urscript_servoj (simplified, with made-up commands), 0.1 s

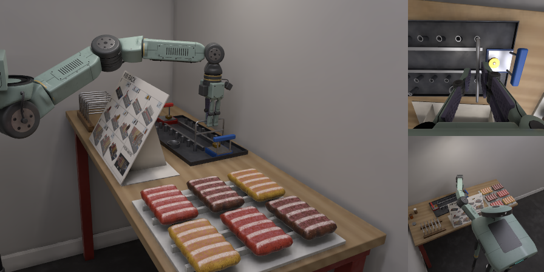R joints -29 118 112 57 55 89 -29, 869 21 103, 0 0 -100, 12 -99 0, 20. Torso joints 612. Base. Camera 272 -1135 505, 42 84 -34, 90 -43 5
servoj([-0.5130, 2.0544, 1.9463, 1.0005, 0.9649, 1.5516, -0.5066])
rq_move(212)
set_torso([0.612])
set_base([0.000, 0.000, 0.0000])

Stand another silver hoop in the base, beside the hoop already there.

servoj([-0.5029, 2.0745, 1.9351, 0.9650, 0.9559, 1.5914, -0.4928])
set_base([0.000, 0.000, -0.0001])
